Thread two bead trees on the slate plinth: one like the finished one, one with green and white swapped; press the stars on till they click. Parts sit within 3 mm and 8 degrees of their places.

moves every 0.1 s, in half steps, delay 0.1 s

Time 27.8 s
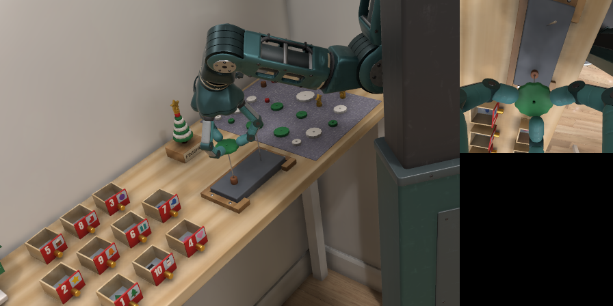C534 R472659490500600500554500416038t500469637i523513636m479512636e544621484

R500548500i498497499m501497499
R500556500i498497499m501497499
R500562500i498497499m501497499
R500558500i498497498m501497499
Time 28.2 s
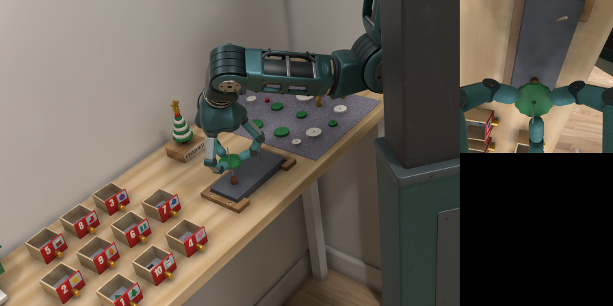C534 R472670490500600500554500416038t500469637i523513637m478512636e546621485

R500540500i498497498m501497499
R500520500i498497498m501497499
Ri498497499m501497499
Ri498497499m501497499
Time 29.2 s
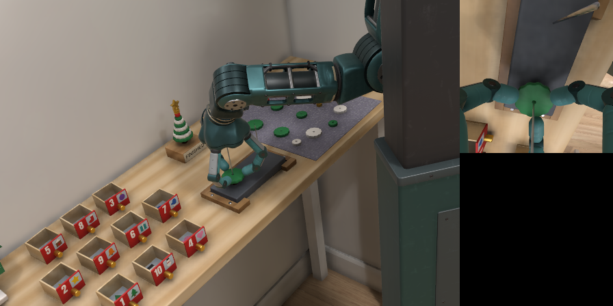C534 R472676490500600500554500416038t500469637i523513637m478513636e547621485

Rt500497504i502501500m498501500
Ri503501500m497501500
hold
Rt500499501
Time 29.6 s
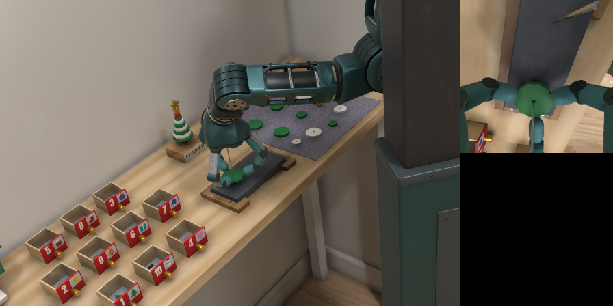C534 R472676490500600500554500416042t500466640i524514637m477513636e547621485

Rt500500499i503502501m496502501
Rt500501497
R500496500t500502496
R500478500i501501500m498501500
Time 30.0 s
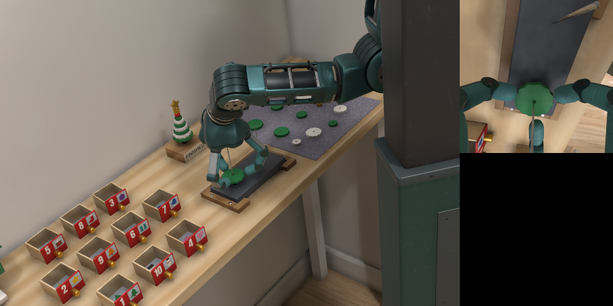C534 R472675490500600500554500416048t500467638i528516637m473516637e547621485

R500454500500504500500
R501422505500514500500
R503406518500522500500
R507424552501526498500
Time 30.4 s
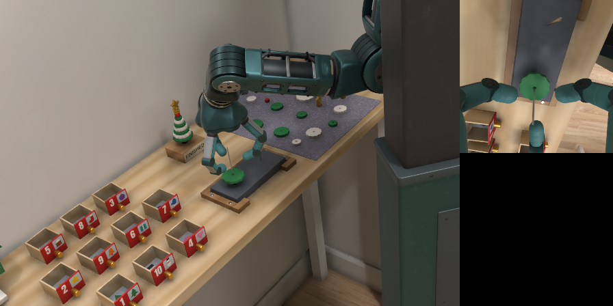C534 R472661491499600500547500412048t500468637i528516637m472516637e544621484

R512458588501526498500
R517486608501526498500
R520498615500526500500
R520510615500526500500
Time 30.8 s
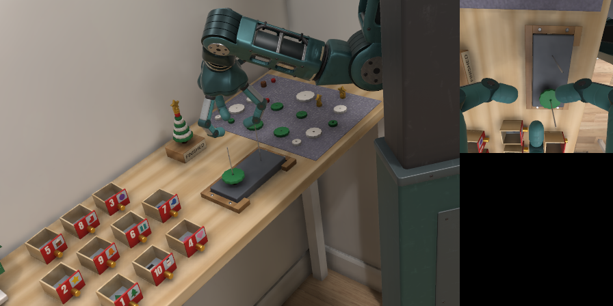C534 R475656508500600500532500405048t500468637i528516637m472516637e543621487

R516516613502526501500
R515522612503526499500
R517526611503526499500
R516528613503526499500
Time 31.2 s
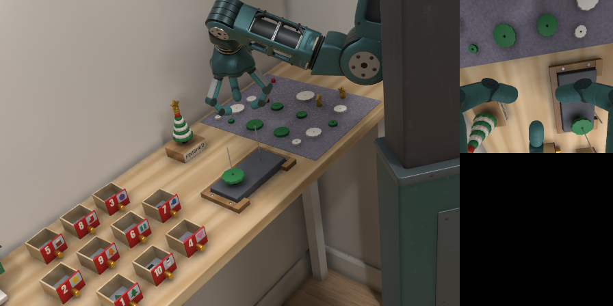C534 R479659531500600499514500401048t500468637i528516637m472516637e542620492

R516528613502526501500
R515526612502526501500
R516528610502526501500
R516528610503518499500
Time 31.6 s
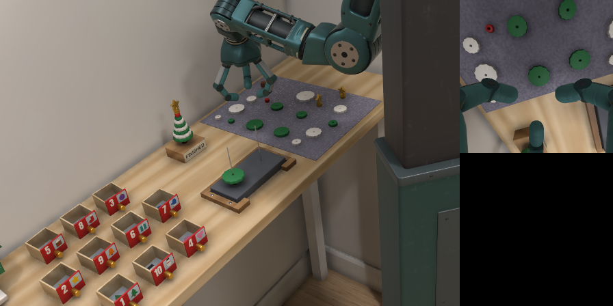C534 R483666557500600499493499400048t500468637i528516637m472516637e536618503

R517528611503510499500
R516526613
R516526613
R515528612
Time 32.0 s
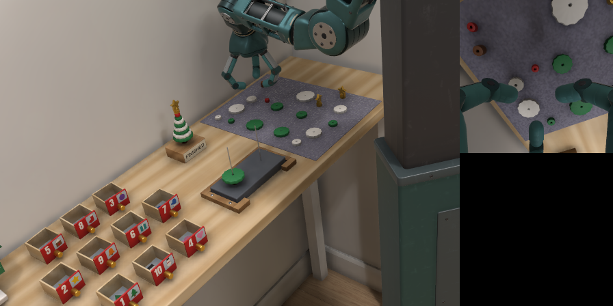C534 R487671577500600500488500401048t500468637i528516637m472516637e532614512

R514530605
R509532581
R505530551
R502520524
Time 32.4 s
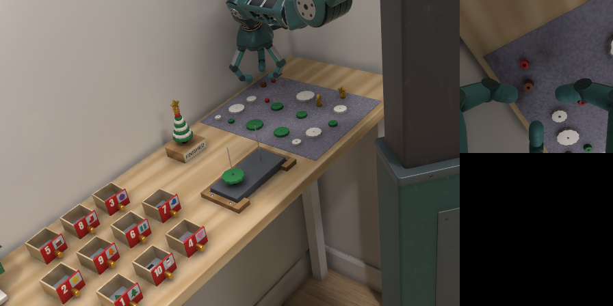C534 R490677597500600500488500401048t500468637i528516637m472516637e527605527

hold
R498500499
R499500497500500500500
hold
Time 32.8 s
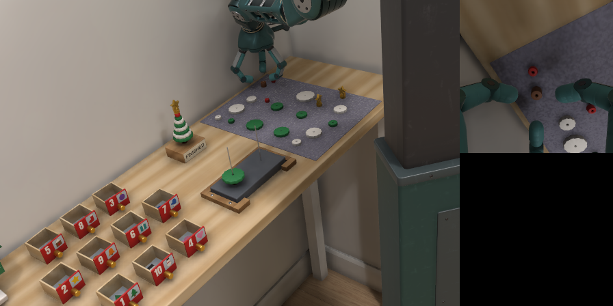C534 R490679598500600500488500401048t500468637i528516637m472516637e526603530

R500504500t500502499i498499499m502499499
R500516500t500508499i493496499m507496499
R501528498t500511500i490494500m510494500
R501530498t500509500i489494500m510494500
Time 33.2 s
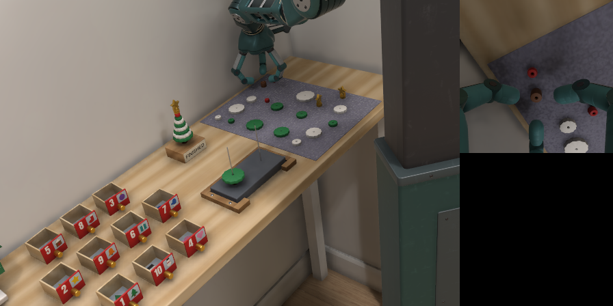C534 R490682598500600500488500401036t500474636i523513637m477513636e525602531

R500524500t500504500i495497500m504498500
R499514502t500503500i496497499m505497500
hold
Rt500502500
